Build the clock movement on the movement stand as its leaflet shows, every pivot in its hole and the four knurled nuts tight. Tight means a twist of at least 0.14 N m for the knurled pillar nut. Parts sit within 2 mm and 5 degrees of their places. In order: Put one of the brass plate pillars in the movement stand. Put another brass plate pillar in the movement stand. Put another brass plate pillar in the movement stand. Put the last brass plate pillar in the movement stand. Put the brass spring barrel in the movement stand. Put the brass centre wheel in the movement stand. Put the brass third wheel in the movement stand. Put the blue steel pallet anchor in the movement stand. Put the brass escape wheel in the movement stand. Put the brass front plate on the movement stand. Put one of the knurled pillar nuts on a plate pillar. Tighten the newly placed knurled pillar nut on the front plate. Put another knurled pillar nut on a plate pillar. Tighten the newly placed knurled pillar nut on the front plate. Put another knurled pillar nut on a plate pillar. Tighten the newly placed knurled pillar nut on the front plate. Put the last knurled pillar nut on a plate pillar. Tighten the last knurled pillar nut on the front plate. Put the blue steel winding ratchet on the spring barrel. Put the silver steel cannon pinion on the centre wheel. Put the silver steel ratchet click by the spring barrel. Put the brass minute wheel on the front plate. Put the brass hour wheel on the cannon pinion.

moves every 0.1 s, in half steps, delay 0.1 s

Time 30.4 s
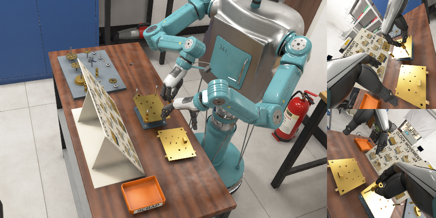C543 R534724500500600500427500431006t515535624i524556625m506557625e514700575 L543719462500600500593500462096t515512623i521394624m504394625e622706468

hold
hold
Rt501505499i500497499m500497499
hold
R502500499
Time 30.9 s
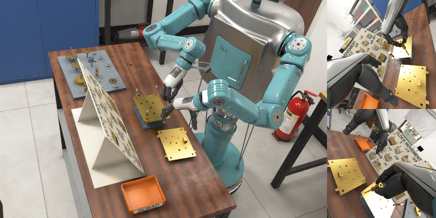C543 R535724500500600500427500431006t515535624i524556625m507557625e514700575 L543719463500600500593500462096t515512623i521394624m504394625e622706468

hold
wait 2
R497500499
hold
hold
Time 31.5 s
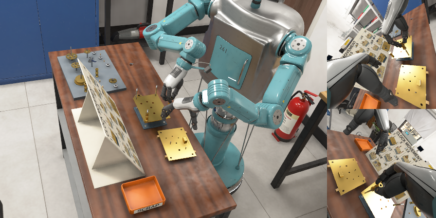C543 R535724500500600500427500431006t515535624i524556625m507557625e514700575 L543719463500600500593500462096t515512623i521394624m504394625e622706468

hold
R500504500
R501510502
R501512502
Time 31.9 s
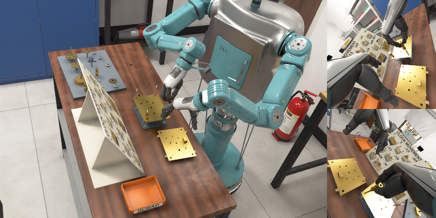C543 R535725500500600500427500431006t515535624i524556625m507556625e515701575 L543719463500600500593500462096t515512623i521394624m504394625e622706468

R501514502
R500512500499500498500
hold
R499504503500500500500
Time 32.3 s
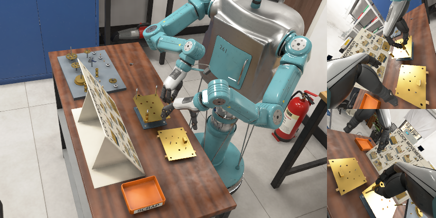C543 R535726500500600499427500431006t515535624i524556625m507556625e515702575 L543719463500600500593500462096t515512623i521394624m504394625e622706468

hold
hold
R500498500
R500494500
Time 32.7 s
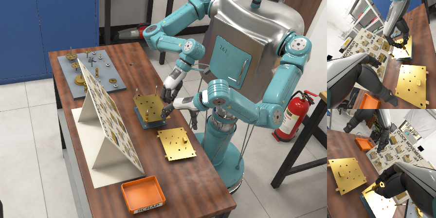C543 R535726500500600500427500431006t515535624i524556625m507556625e515702576 L543719463500600500593500462096t515512623i521394624m504394625e622706468

Rt501504499i499498499m500499500
Rt501503499
hold
hold
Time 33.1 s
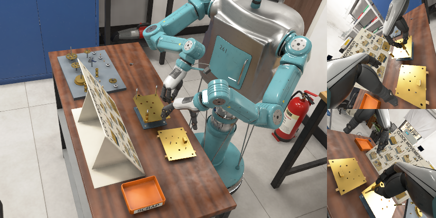C543 R535726500500600500427500431006t516535624i524557625m507556625e515702575 L543719463500600500593500462096t515512623i521394624m504394625e622706468

R498498501
hold
R498498501
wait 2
R500504500
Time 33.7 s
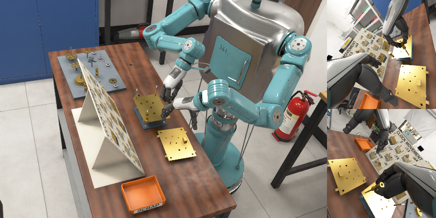C543 R534725500500600500427500431006t516535624i524557625m507556625e514701575 L543719463500600500593500462096t515512623i521394624m504394625e622706468

R500506500
R500508500
R500510500
R500510500501500502500
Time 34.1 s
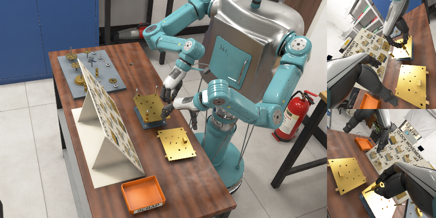C543 R534727500500600500427500431006t516535624i524557625m507556625e515702576 L543719463500600500593500462096t515512623i521394624m504394625e622706468

R500508500
R502504499
hold
hold
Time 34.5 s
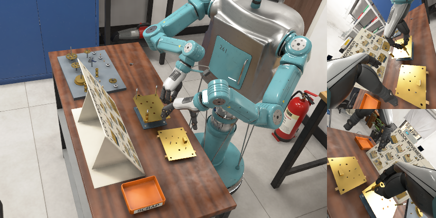C543 R534728500499600500427500431006t516535624i524557625m507556625e515703576 L543719463500600500593500462096t515512623i521394624m504394625e622706468

hold
R500516500
R501532502
R501546502501500502500
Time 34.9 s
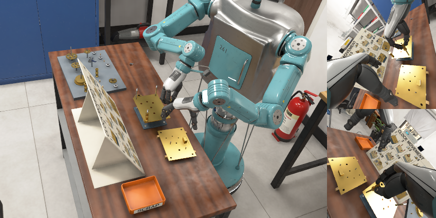C543 R535730500499600500427500431006t516535624i524557625m507556625e515704577 L543719463500600500593500462096t515512623i521394624m504394625e622706468

R500552500
R500544500
R500532500e501508508
R500516500
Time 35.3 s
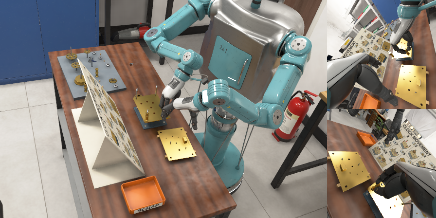C543 R535740500499600501427499431006t516535624i524557625m507556625e516708579 L543719462500600500593500462096t515512623i521394624m504394625e622706468

hold
hold
hold
Rt500502500i500499500m500499500
Rt500501500i500499500m500499500
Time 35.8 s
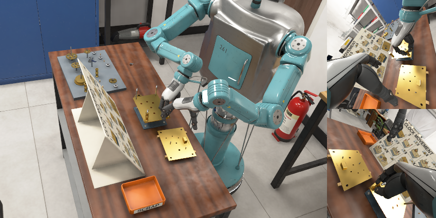C543 R535741500499600500427499431006t516535624i524557625m507556625e516708579 L543719463500600500593500462096t515512623i521394624m504394625e622706468

Rt500499500i500501500m500501500
Rt500498500i500502500m500502500
Rt500497500i500503500m500503500
Rt500497500i500503500m500503500
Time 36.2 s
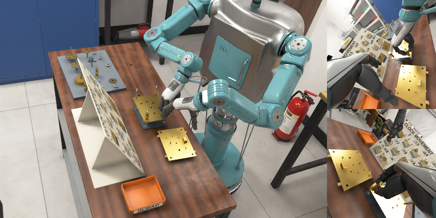C543 R535741500499600500427499431011t515533624i524559625m507558626e516708579 L543719463500600500593500462096t515512623i521394624m504394625e622706468

Rt500494500i500507500m500508500
Rt500496500
Rt500497500
Ri499502500
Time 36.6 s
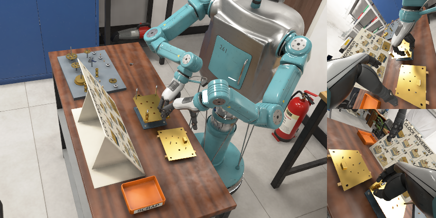C543 R535741500499600500427499431023t515528624i524566625m507566626e516708579 L543719463500600500593500462096t515512623i521394624m504394625e622706468

hold
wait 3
R496484502
R489466505
R465450514
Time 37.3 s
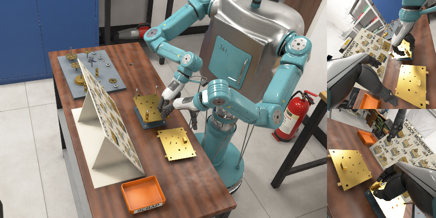C543 R534739500499600500427499431023t515528624i523566625m507566626e515706579 L543719462500600500593500462096t515512623i521394624m504394625e622706468

R438446528
R416454537
R405470541e457472565
R399480544
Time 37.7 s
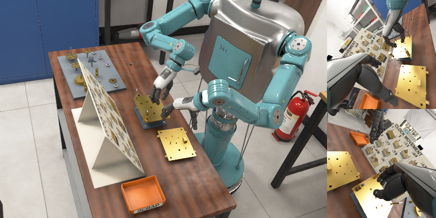C543 R517729507499600500427499431023t515528624i523566625m507566626e507701589 L543719463500600500593500462096t515512623i521394624m504394625e622706468

R397486544
R397490544
R397490544
R397488544
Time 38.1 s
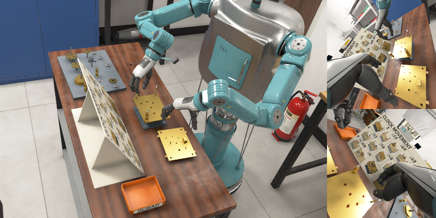C543 R498726515499600500428499431023t515528624i523566625m507566626e502697603 L543719463500600500593500462096t515512623i521394624m504394625e622706468

R397488544499500498500
R397490544e489476548
R396490542e491476541
R399488544e493478531
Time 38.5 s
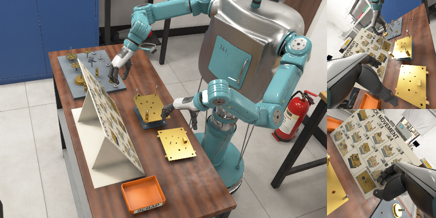C543 R473723526500600500428500431023t515528624i523566625m507566626e499692613 L543719463500600500593500462096t515512623i521394624m504394625e622706468

R399490544
R399496544
R403506542
R419518535
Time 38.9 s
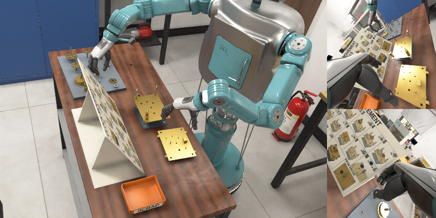C543 R452723535500600500428500431023t515528624i523566625m507566626e498689617 L543719463500600500593500462096t515512623i521394624m504394625e622706468

R439530525
R461544516
R478554509
R489560505
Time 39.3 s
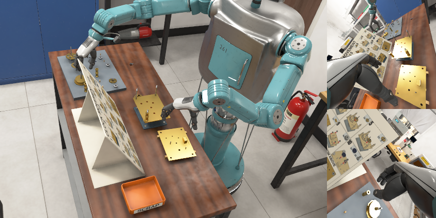C543 R443730538500600500428500431023t515528624i523566625m507566626e499692616 L543719463500600500593500462096t515512623i521394624m504394625e622706468

R496562502
R500554500
R500542500
R500522500
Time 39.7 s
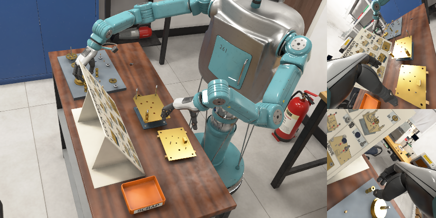C543 R442742539500600500428500431023t515528624i523566625m507566626e500696615 L543719463500600500593500462096t515512623i521394624m504394625e622706468

hold
R502500499
hold
R500502500
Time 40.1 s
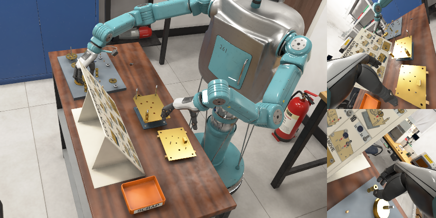C543 R442744539500600500428500431023t515528624i523566625m507566626e501697615 L543719463500600500593500462096t515512623i521394624m504394625e622706468

R500512500
R502522499
R502528499
R502528499
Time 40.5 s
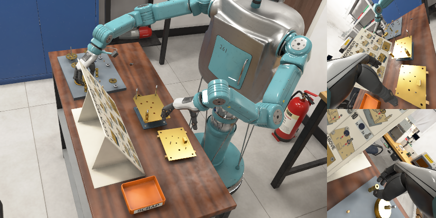C543 R442747539500600500428500431023t515528624i523566625m507566626e501698615 L543719463500600500593500462096t515512623i521394624m504394625e622706468

R500518500
hold
R500502500
Rt500503500i500497500m500497500
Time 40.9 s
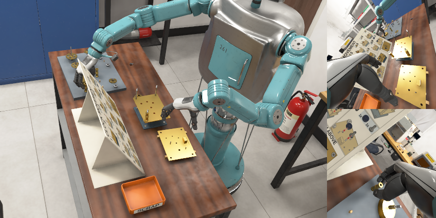C543 R442750539500600500428500431023t515528624i523566625m507566626e502699615 L543719463500600500593500462096t515512623i521394624m504394625e622706468

Rt500505500i500495500m500494500
Ri500495500
Rt500504500i500495500m500494500
Rt500504500i500495500m500494500
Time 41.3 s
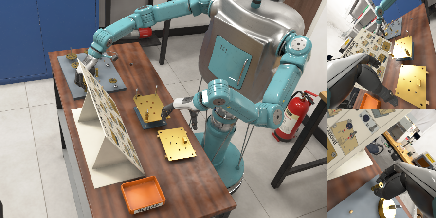C543 R442750539500600500428500431011t515533624i524560626m507559626e502699615 L543719463500600500593500462096t515512623i521394624m504394625e622706468

Rt500504500i500495500m500494500
Rt500504500i500494500m500494500
Rt500501500i500499500m500498499
Rt500505498i500498499m499497498
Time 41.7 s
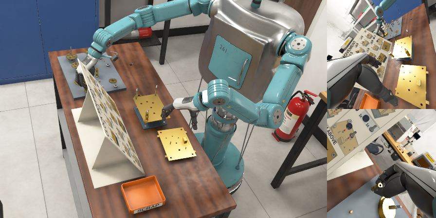C543 R442750539500600500428500431007t515534625i524557626m507555627e502699615 L543719463500600500593500462096t515512623i521394624m504394625e622706468

Rt500508497i499498498m499497497
hold
Ri499496499m500496499
Rt500505499
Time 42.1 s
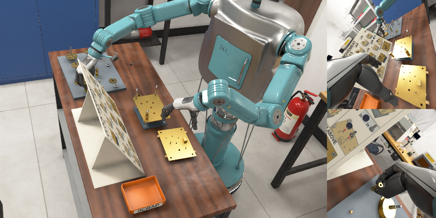C543 R442750539500600500428500431006t516536624i524557625m506556625e502699615 L543719463500600500593500462096t515512623i521394624m504394625e622706468

Rt500504499m500496499
hold
R500498500i500497499
R500492500t500506499
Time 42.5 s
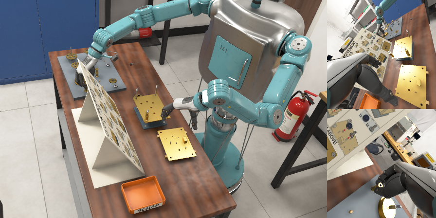C543 R442750539500600500428500431006t515535624i524556626m506555626e502699615 L543719463500600500593500462096t515512623i521394624m504394625e622706468

R500484500
R500478500
R500478500
hold
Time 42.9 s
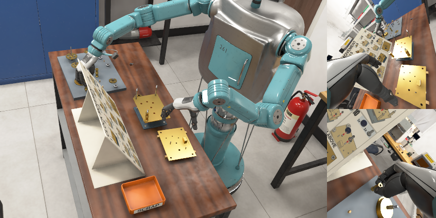C543 R442746539500600500428500431006t515535625i524556626m506555626e501698615 L543719463500600500593500462096t515512623i521394624m504394625e622706468

R500496500
hold
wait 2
R509486496e496490506
R523472493
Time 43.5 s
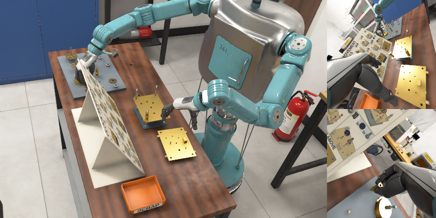C543 R444744538500600500428500431006t515535625i524556626m506555626e501697616 L543719462500600500593500462096t515512623i521394624m504394625e622706468

R552462485
R582458477
R598456471499500498500
R602458469t500507498i499497499
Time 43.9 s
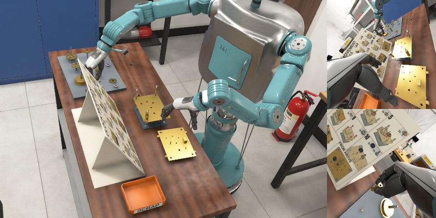C543 R461735533499600500427499431006t515535625i524556626m506555626e500696619 L543719463500600500593500462096t515512623i521394624m504394625e622706468

R604460468501500497500
R604460470t500508498
R604460470i499496499e496494474
R604462468
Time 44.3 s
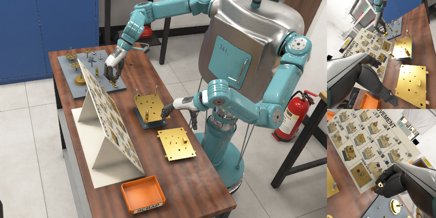C543 R483726527500600500427500431005t515535625i524556626m506555626e500696617 L543719463500600500593500462096t515512623i521394624m504394625e622706468

R596466469
R584474474
R561492481
R537508489t500506498
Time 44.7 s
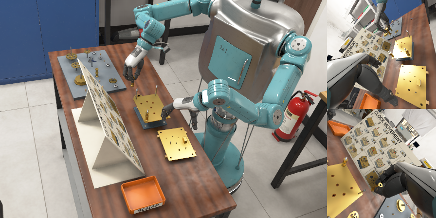C543 R498722523500600500427500431005t515535625i524556626m506555626e501696608 L543719462500600500593500462096t515512623i521394624m504394625e622706468

R516512496i499497499
Rt500505498m500497499
hold
hold
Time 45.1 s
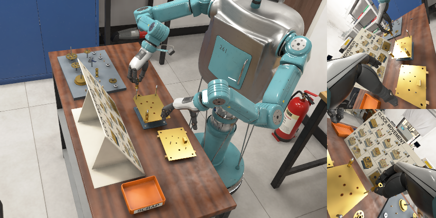C543 R500724522500600500427500431006t515535624i524556626m506555626e501697608 L543719463500600500593500462096t515512623i521394624m504394625e622706468

R502500499
R504502498
hold
R500502500
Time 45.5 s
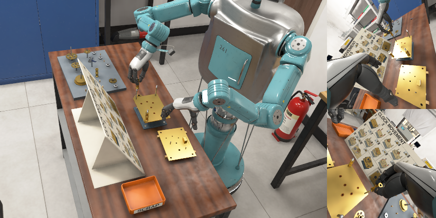C543 R500724522500600500427500431006t515535624i524556626m506555626e501697607 L543719463500600500593500462096t515512623i521394624m504394625e622706468

hold
hold
hold
R501500502
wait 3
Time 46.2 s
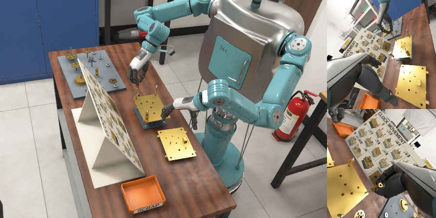C543 R500724522500600500427500431006t515535624i524556626m506555626e501697608 L543719463500600500593500462096t515512623i521394624m504394625e622706468

R500504500
R500510500
R498512501498500496500
R498512501498500494500
R498508501498500494500
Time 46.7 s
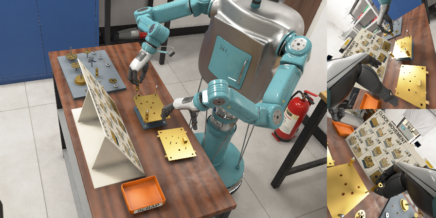C543 R500727522503600499428501431006t515535624i524556626m506555626e501699609 L543719463500600500593500462096t515512623i521394624m504394625e622706468

hold
hold
hold
R500514500
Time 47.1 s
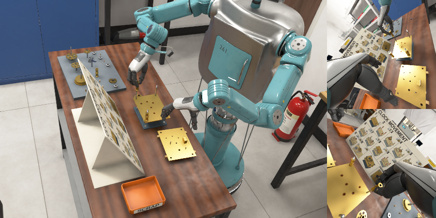C543 R500727522504600499428502431006t515535624i524556626m506555626e502699609 L543719463500600500593500462096t515512623i521394624m504394625e622706468

R500532500
R498546501498500501500
R500552500
R501544502
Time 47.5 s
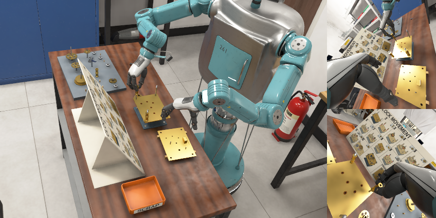C543 R500736522504600498428501431006t515535624i524556626m506555626e503703611 L543719463500600500593500462096t515512623i521394624m504394625e622706468

R500532500
R500516500
hold
hold
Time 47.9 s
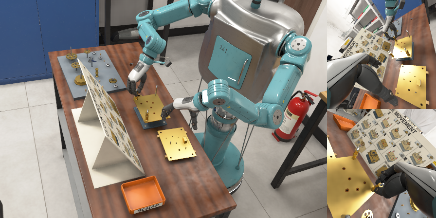C543 R500740522504600498428501431006t515535624i524556626m506555626e504704612 L543719463500600500593500462096t515512623i521394624m504394625e622706468

hold
Rt500503499i500499499m500498499
Rt500501500i500499500m500499500
Rt500499500i500501500m500501500
Rt500498500i500502500m500502500
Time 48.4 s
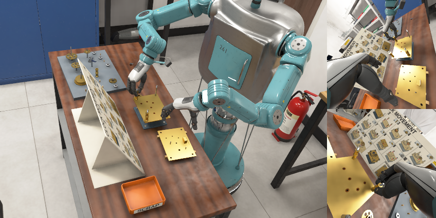C543 R500740522504600498428501431007t515534625i524557626m506556626e504704612 L543719463500600500593500462096t515512623i521394624m504394625e622706468

Rt500498500i500503500m500503500
Rt500497500i500503500m500503500
Rt500493500i500509500m500510500
Rt500495500i500507500m500509499
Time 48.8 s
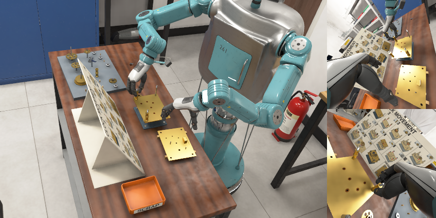C543 R500740522504600498428501431016t515530625i524561626m506561626e504704612 L543719463500600500593500462096t515512623i521394624m504394625e622706468

Rt500497500m500506499
hold
hold
hold
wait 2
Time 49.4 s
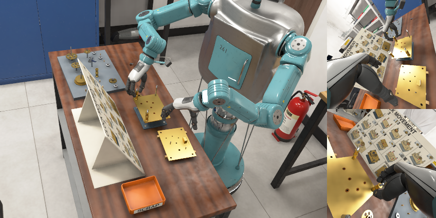C543 R500740522504600498428501431025t515527625i524566626m506566625e504704612 L543719463500600500593500462096t515512623i521394624m504394625e622706468

R498486501e494488500
R494468507e491480504
R473456524e488472522
R452454546e488468544
